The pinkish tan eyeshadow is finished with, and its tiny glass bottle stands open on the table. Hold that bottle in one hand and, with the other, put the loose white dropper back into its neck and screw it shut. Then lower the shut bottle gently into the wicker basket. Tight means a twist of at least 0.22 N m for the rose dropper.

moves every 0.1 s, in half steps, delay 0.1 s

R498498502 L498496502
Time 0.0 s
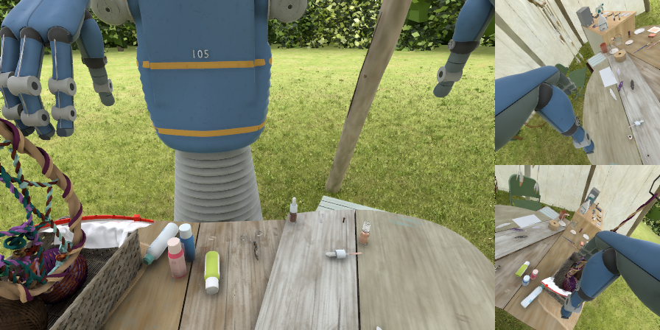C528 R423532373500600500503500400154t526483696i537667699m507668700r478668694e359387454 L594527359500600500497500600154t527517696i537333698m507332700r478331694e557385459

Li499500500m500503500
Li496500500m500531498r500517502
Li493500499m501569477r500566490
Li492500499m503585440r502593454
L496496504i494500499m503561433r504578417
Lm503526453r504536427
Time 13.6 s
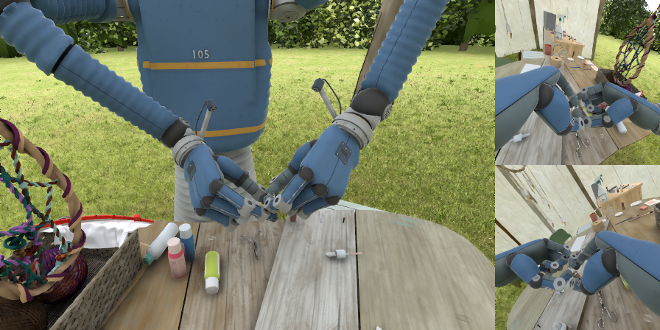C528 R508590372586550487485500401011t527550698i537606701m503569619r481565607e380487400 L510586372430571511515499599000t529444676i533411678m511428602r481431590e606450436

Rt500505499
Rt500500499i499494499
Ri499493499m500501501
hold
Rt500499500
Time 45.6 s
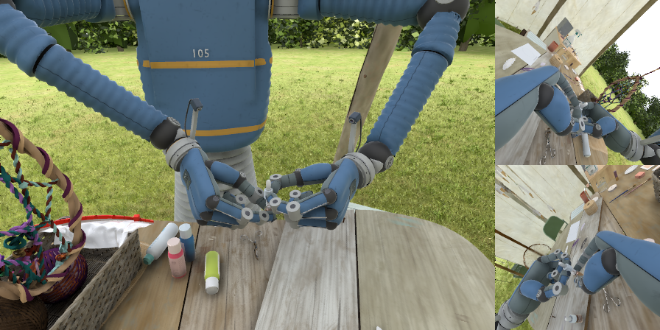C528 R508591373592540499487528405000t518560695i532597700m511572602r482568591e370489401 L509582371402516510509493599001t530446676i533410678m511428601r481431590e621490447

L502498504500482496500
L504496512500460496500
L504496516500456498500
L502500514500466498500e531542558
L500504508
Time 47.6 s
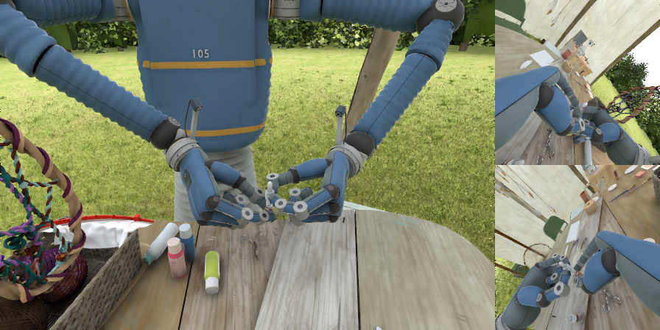C528 R508591373592540499487528405000t518560695i532597700m511572602r482568591e370489401 L510583371403518482480488597001t530446676i533410678m511428602r481431591e629497462

L496496506498494498500
L496498502498512500500t501496499
L498498500496526502500m500500499r500500499
L498498498496532502500
L498498498496534502500t501495499i501505498
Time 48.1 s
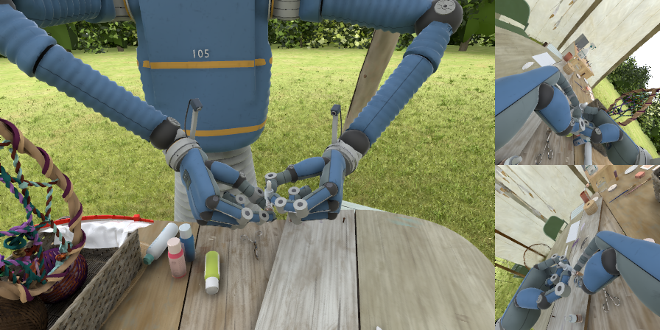C528 R508591373592540499487528405000t518560695i532597700m511572602r482568591e370489401 L510583371402517486484489598001t530446676i533410678m511428601r481431590e629497461

L496498496496534500500t501494498i501506497
L496498494496532500500t501493498i501507497
L496498494496524498500t501493497i501508496
L498496498496506498500t501492497
L500496504498488498500
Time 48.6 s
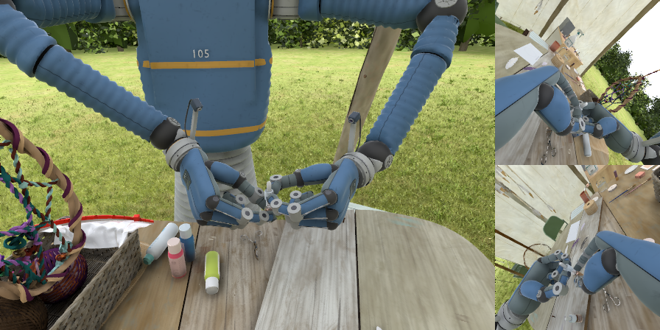C528 R508591373592540499487528405000t518560695i532597700m511572602r482568591e370489401 L509583371401517504503492600001t530446676i533410678m511428601r481431590e625494453

L502496510498474498500t501493497i501507496
L504496512500472498500t501492497i501508496
L500498510500480498500t501493497i501507496
L498498504t501492497i501508496
L496500500
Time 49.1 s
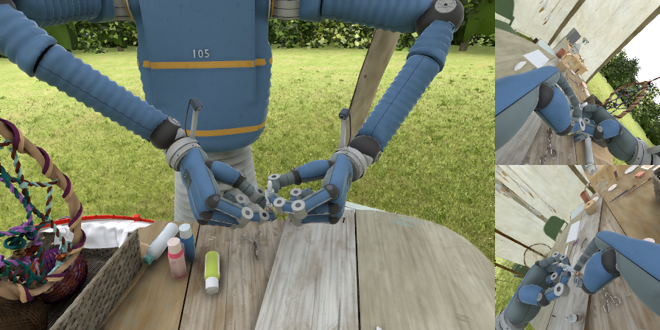C528 R508591373592540499487528405000t518560695i532597700m511572602r482568591e370489401 L510583372402518490489493599001t530446676i533410678m511428601r481431590e629497460

L496504500t501494498i501506497
L498504502t501497499i501504498
L498506504m500500501r500500501
L498506504
hold
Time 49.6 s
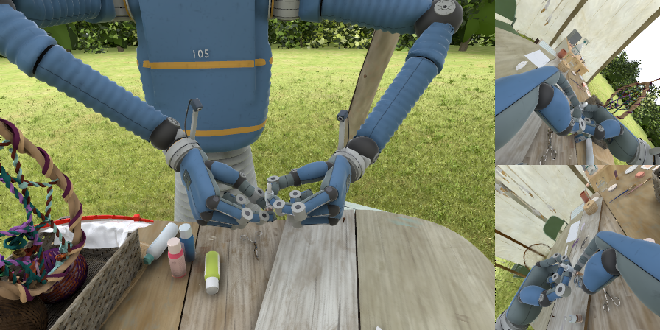C528 R508591373592540499487528405000t518560695i532597700m511572602r482568591e370489401 L510585371402518490489493599001t530446676i533410678m511428602r481431590e628498459

L498502502
hold
hold
hold
hold
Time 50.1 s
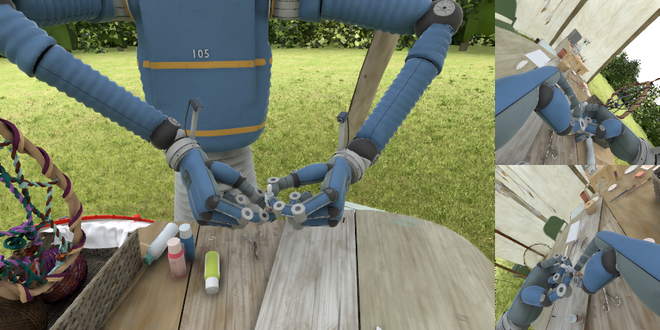C528 R508591373592540499487528405000t518560695i532597700m511572602r482568591e370489401 L510585371402518490489493599001t530446676i533410678m511428602r481431591e628499459

hold
hold
hold
Lt500498499i500502499
Lt500499500i500501500
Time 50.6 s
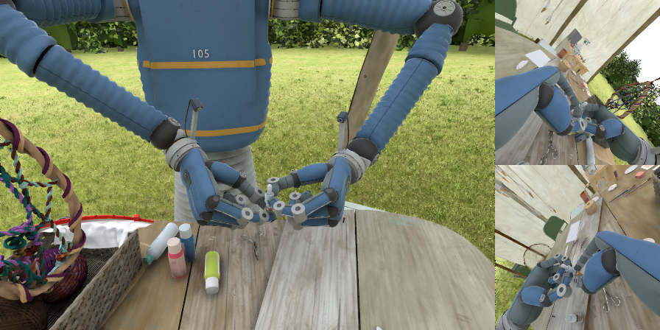C528 R508591373592540499487528405000t518560695i532597700m511572602r482568591e370489401 L510585371402518490489493599002t530446676i533410678m511428602r481431591e628499459

Lt500501500i500499500
Lt500503500i500497500
Lt500504500i500496500
Lt500507501i499492500m500501503r500501502
Lt500508500i498488500m500501509r500502507
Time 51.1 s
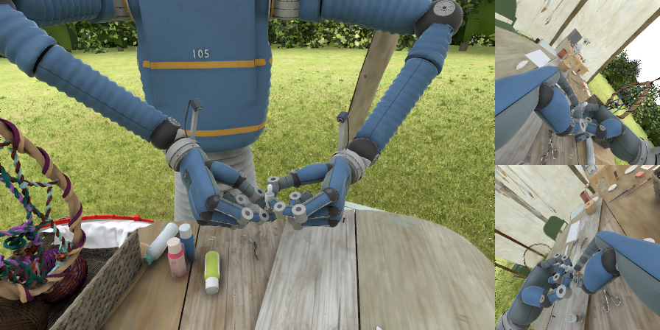C528 R508591373592540499487528405000t518560695i532597700m511572602r482568591e370489401 L510585371402518490489493599009t530451677i533404679m511428602r481431591e628499459

Lt500505500m500503512r500504510
Lt500502499m500501511r500503511
Lm499500508r500502508
Lm499499505r500500505
hold
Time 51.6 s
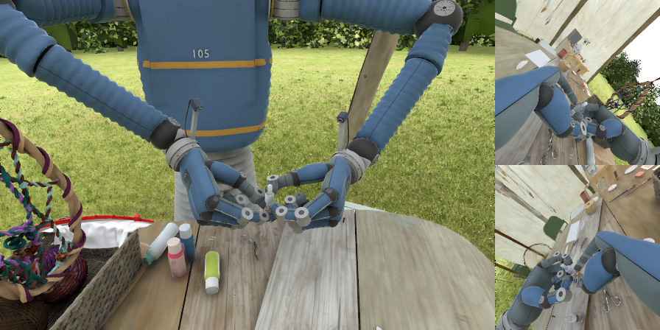C528 R508591373592540499487528405000t518560695i532597700m511572602r482568591e370489401 L510585371402518490489493599018t530456676i531394679m510430618r482435605e628499459

Lm500500502
Lr500500501
hold
hold
L502490502
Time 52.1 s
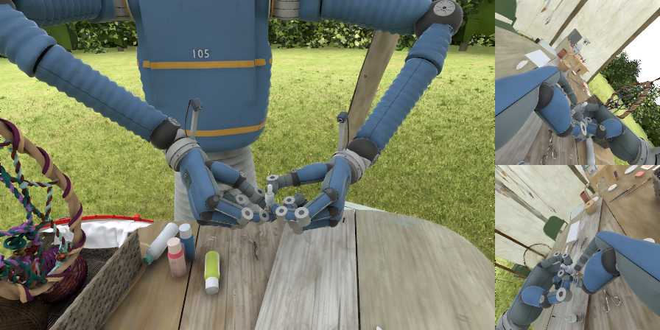C528 R508591373592540499487528405000t518560695i532597700m511572602r482568591e370489401 L510585371402518490489493599018t530456676i531394679m510430619r481435606e628499459

L508470502500500498500
L512452500500500490500
L510438498502500474500
L504436496502502458500
L498444498503504454500
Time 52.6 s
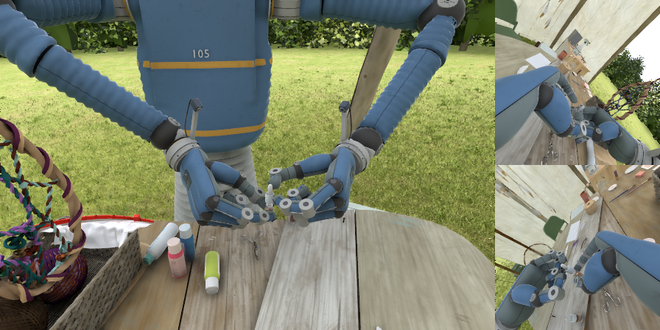C528 R508591373592540500487528405000t518560695i532597700m511572602r482568591e370489401 L512579371404528490487493599018t530456676i531394679m510430620r481435606e632492465

L494454502502504460500
L490464506502504468500e500436490
L488470506502504474500
L486468504502504474500
L486470502502504474500
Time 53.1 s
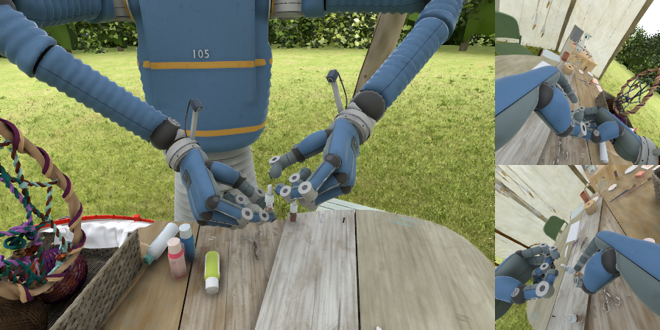C528 R508591373592540500487528405000t518560695i532597700m511572602r482568591e370489401 L512573371413549492487493599018t530456676i531394679m510430620r481435606e633478466

L488470502502504472500e459384440
L490470502502504470500e445380435
L492470500502504468500
L494472498502504468500
L494472498504504466500
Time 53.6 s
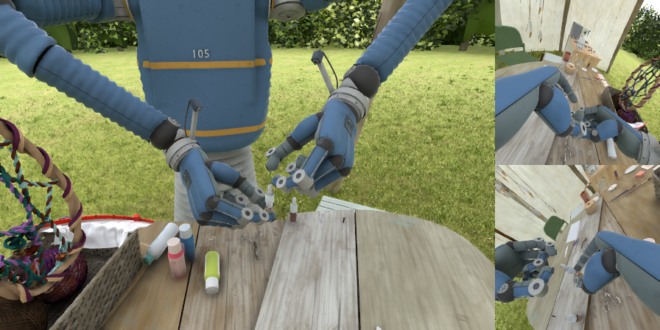C528 R508591373592540500488528405000t518560695i532597700m511572602r482568591e370489401 L511569371423564494487494599018t530456676i531394679m510430620r481435607e623453455

L494468496504504464500
L492464498504504460500
L492462496505504456500e331330438
L490464498505504456500e317340446
L490466496504504458500e309356456
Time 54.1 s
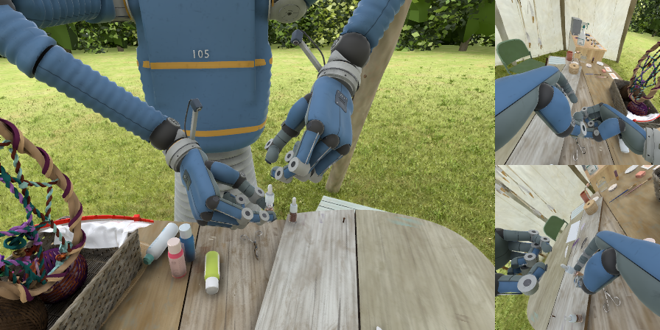C528 R508591373592540500488528405000t518560695i532597700m511572602r482568591e370489401 L511564371441581497487494599018t530456676i531394679m510430620r481435607e598422444

L490468498502504462500e296372466
L490470498502504464500e286388473
L490472498502504466500e278402485
L488470498502504464500e272416495
L488470498504502464500e270432507
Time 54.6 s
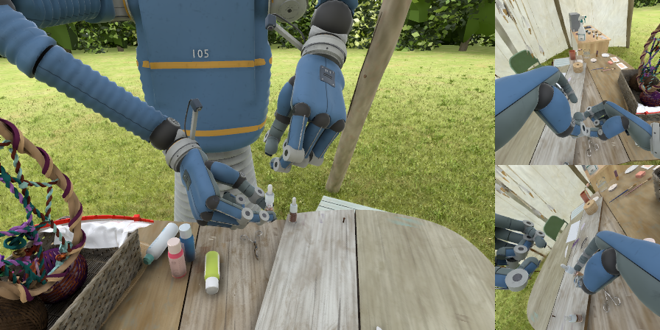C528 R508591373592540500488528405000t518560695i532597700m511572602r482568591e370489401 L511560371461592500488495599018t530456676i531394679m510430620r481435607e560399441

L488470498504502462500e270446517
L486470498502502462500e276464525
L486470498502504460500e274478537
L484468498502504458500
L484468498505504456500
